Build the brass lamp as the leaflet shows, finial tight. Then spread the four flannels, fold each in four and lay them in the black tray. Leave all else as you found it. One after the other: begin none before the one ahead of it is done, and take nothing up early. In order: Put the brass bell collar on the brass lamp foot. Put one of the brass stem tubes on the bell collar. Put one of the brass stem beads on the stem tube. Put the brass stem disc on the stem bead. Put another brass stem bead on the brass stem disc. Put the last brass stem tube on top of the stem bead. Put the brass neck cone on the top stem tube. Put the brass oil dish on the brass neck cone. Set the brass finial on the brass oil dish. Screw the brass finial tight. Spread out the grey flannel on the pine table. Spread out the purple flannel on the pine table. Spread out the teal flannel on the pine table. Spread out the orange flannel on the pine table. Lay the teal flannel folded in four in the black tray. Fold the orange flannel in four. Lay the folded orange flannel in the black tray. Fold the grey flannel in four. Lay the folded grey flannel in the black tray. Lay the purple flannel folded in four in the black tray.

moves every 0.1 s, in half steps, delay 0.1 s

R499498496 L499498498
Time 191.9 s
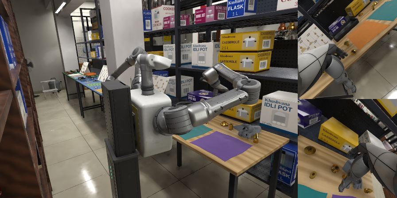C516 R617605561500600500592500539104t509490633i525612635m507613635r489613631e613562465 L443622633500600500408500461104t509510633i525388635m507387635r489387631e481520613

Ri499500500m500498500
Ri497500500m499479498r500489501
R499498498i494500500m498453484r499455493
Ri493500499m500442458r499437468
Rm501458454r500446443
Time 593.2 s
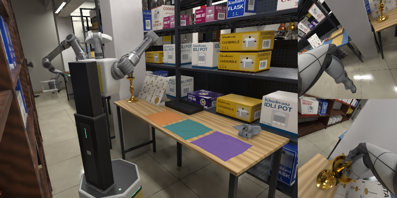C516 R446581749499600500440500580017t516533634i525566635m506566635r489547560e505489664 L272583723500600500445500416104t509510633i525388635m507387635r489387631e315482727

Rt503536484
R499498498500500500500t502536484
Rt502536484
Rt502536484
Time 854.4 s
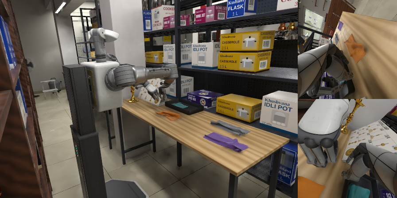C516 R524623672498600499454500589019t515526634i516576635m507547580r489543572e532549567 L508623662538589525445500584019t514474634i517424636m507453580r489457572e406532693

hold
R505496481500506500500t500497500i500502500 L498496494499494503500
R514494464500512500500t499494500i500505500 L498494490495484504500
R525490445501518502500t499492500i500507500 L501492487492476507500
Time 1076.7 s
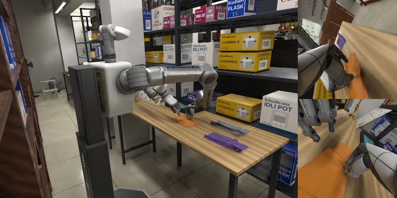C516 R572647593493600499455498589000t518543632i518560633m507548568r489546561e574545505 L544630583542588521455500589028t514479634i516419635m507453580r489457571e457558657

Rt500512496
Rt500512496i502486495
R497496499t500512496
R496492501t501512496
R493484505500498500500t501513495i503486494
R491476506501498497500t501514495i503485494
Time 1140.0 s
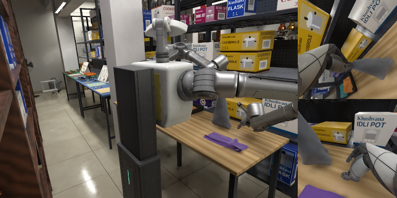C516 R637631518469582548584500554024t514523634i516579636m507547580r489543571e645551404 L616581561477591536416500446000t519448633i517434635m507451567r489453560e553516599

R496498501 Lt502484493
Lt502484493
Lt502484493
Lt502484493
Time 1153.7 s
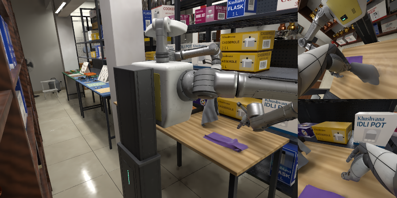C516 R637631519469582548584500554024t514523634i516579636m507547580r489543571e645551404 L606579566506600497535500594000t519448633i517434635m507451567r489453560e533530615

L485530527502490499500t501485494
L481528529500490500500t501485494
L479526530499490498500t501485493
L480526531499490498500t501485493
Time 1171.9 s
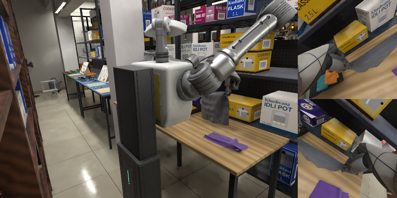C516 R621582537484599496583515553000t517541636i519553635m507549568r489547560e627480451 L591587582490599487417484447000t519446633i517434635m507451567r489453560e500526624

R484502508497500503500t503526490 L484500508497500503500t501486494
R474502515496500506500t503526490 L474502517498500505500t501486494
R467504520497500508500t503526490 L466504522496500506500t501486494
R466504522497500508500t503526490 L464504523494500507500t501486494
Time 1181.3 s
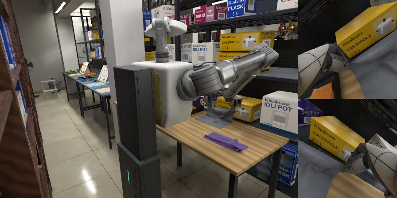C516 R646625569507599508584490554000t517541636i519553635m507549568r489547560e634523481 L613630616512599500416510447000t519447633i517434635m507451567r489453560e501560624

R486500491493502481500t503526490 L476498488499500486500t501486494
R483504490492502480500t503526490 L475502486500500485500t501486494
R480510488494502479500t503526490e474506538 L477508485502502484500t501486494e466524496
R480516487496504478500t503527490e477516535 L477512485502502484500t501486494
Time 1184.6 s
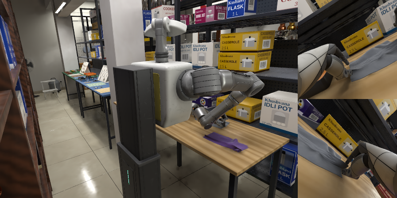C516 R621642553553584514571447546014t515529634i516573635m507547579r489544569e628559489 L590643602553584515429553454014t515471634i516427636m507453576r489456569e468588612

Rt500499500 Lt500501500m500500502
Ri500499500 Lm500500502
R499498496 L499496496m500500502
R496498495i500499500
L499494496
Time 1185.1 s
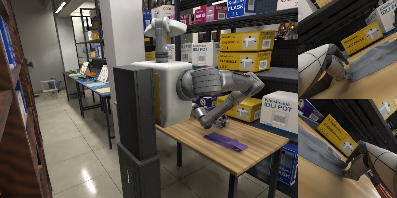C516 R621642553553584514571447546016t515528634i516573635m507547580r489543571e628559489 L590643601553584515429553454016t515472634i516427636m507453579r489457571e468588612

R497496497
R497496497 L499494498
R496496495 L499494498
hold
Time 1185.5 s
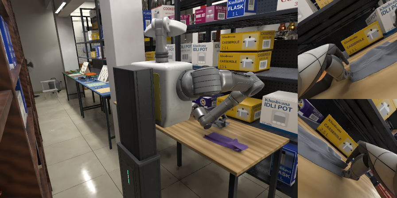C516 R620642553553584514571447546016t515528634i516573636m507547580r489543571e628559489 L590642601553584515429553454016t515472634i516427635m507453579r489457571e468588613

L499496496
hold
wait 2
R500498500500500504500 L502496499498500505500
R501496504500498511500 L505494502496500510500
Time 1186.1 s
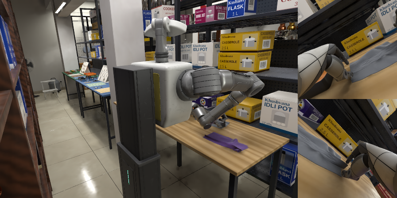C516 R620642553553584514571447546016t515528634i516573636m507547580r489543571e628559489 L590642601552584515428553454016t515472634i516427635m507453579r489457571e468587613

R506492509500496517500 L510494503493500516500
R506490510501494523500 L514494503492498518500
R507490512501494525500e523468476 L514492503491498521500
R507492512499494524500 L514492503491498521500
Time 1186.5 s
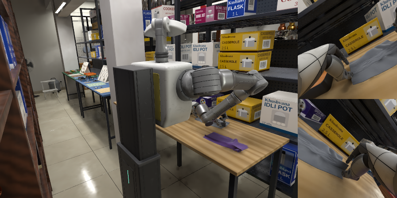C516 R621641555540590515577458548016t515528634i516573636m507547580r489543571e632554485 L592642602542590510423541451016t515472634i516427635m507453579r489457571e474582617

R507492512499494524500 L515492505492498523500
R507492512500496526500 L514494503492498523500
R506494509499496524500 L510498503491500521500
R504498505494496524500 L507502502488500520500
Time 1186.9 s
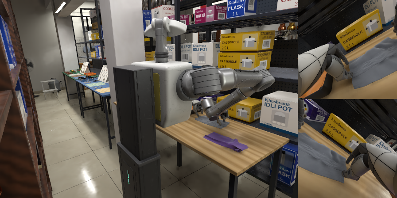C516 R622640559522596515581474552016t515528634i516573636m507547580r489543571e636550479 L595641603526596504418525448016t515472634i516427635m507453579r489457571e482575620

R501502502492498523500e507482491 L504502500488500520500
R502506499489500521500 L503504501488500520500
R502508499487500520500 L503506501488500520500e536468509
R502508499487500520500 L504506500490500519500
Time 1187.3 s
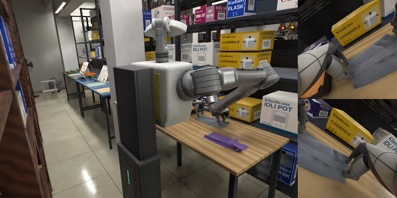C516 R622642559505600508584491554016t515528634i516573636m507547580r489543571e638546477 L595643604512599495416507446016t515472634i516427635m507453579r489457571e488568623

R501506497490500517500 L504504500491500514500
R501502497492500512500 L504502499494500511500
hold
L499498498499500503500
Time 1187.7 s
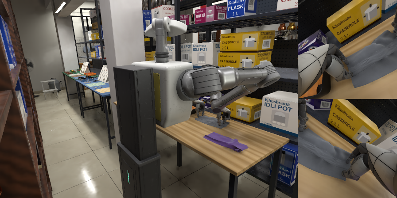C516 R622643559494600500584505554016t515528634i516573636m507547580r489543571e638544477 L596644604502599489416495446016t515472634i516427635m507453579r489457571e493565623

R499500496
hold
hold
hold
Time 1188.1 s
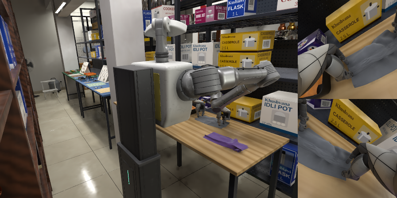C516 R621644559494600500584505554016t515528634i516573636m507547580r489543571e638545477 L596644604501599488416495446016t515472634i516427635m507453580r489457571e493565623

R496498495 L496498495
R491498493 L491498493
R487498490 L487498490
R484498487499500503500 L484498487
R484498487 L481498486
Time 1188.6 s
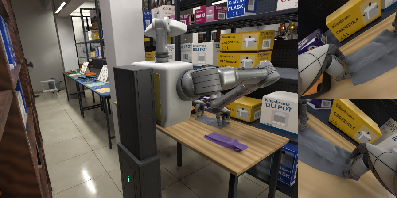C516 R619644558494600500584505554016t515528634i516573636m507547580r489543571e638545477 L594644603501599488416495446016t515472634i516427635m507453579r489457571e491565623

R484498487 L482498488499500503500
R484498487e498494505 L484498487
R484498487e497496508 L484496487
R482498488e498502505 L482496488
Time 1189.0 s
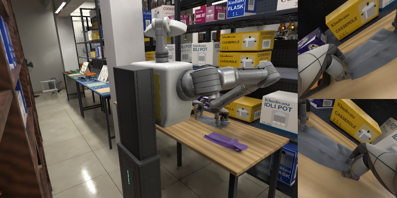C516 R616643555493600500584506554016t515528634i516573636m507547580r489543571e638544477 L590644600500599488416494446016t515472634i516427635m507453579r489457571e488565623

R482498488e500506500 L482496488
R484498487 L484496487
R482500488499500503500 L484496487
R482500488 L482496488
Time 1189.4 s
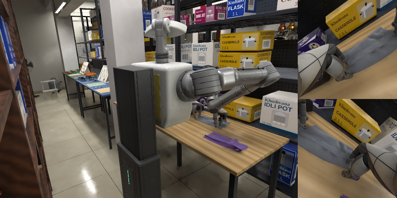C516 R612643553493600500584506554016t515528634i516573636m507547580r489543571e638545477 L586644598500599488416494447016t515472634i516427635m507453580r489457571e486565623

R482500488500500500500 L482498488e496492500
R484500487 L483498485e496494500
R484500487 L483498485
R484500487 L482500488
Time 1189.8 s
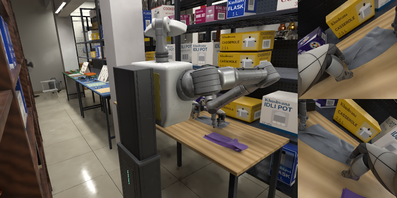C516 R609644551492600499584507554016t515528634i516573636m507547580r489543571e638546477 L583644595500599488416494446016t515472634i516427635m507453580r489457571e484564623

R485498489 L484498487
R486496491 L485496489
R490490491 L488492492
R495484493 L493486494
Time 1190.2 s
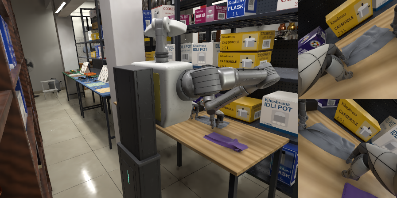C516 R606644549492600499584507554016t515528634i516573636m507547580r489543571e638546477 L579643593500599488416494446016t515472634i516427635m507453580r489457571e481564623

R496482495 L496480495
R497480497e498484505 L499478496
R499480496e500482504 L499478496
R496480495e500484504 L496480495
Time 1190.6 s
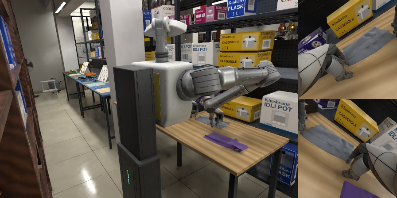C516 R605639549492600499584507554016t515528634i516573636m507547580r489543571e638542477 L579639593500599488416494446016t515472634i516427635m507453579r489457571e481561624

R496480495 L496480495
R499478496 L499476496
R499482496 L499480496
R499482496 L499482498
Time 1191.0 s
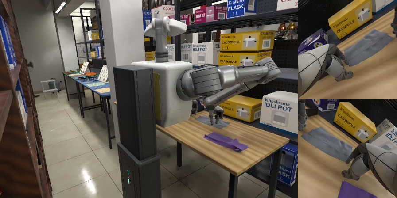C516 R604636548492600499584507554016t515528634i516573636m507547580r489543571e638539476 L578635593500599488416493446016t515472634i516427635m507453580r489457571e480558624

R499486496 L499486498
L499492496
hold
hold
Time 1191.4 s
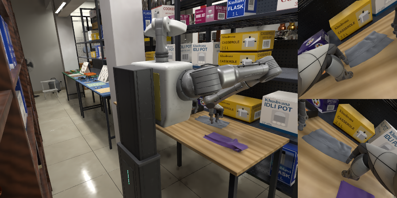C516 R604634548492600499584507554016t515528634i516573636m507547580r489543571e639538476 L578633592500599488416494447016t515472634i516427635m507453580r489457571e480557624

R506498504 L507500502499500503500
R515498511499500503500 L516500509497500503500
R526498516498500505500 L527502515496500506500
R531498520496500506500e498492501 L535504518496500506500
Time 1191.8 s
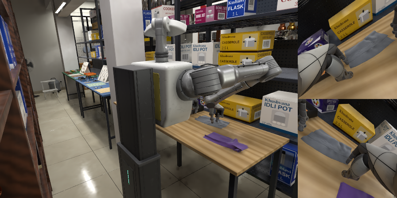C516 R606634550491600498584509554016t515528634i516573636m507547580r489543571e639538475 L580634594498599486416491447016t515472634i516427635m507453579r489457571e483557625

R533498524496500506500e499488503 L535504518496500506500
R533496524498500505500e499490503 L534502521497500508500
R533496524498500505500 L536502520497500508500
R533498524498500505500 L535504518498500505500
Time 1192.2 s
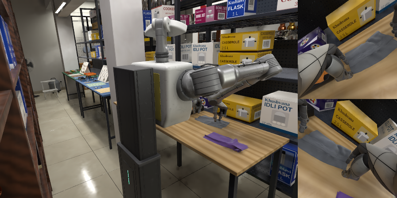C516 R614633555487599495583514554016t515528634i516573636m507547580r489543571e638535476 L588635599492598483417484447016t515472634i516427635m507453580r489457571e491556625

R533498524498500505500 L532510515498500505500
R533498524498500505500 L525514514498498505500
R532500522498500505500 L513524506
R529504519497500503500 L502532499500500500500e512516497
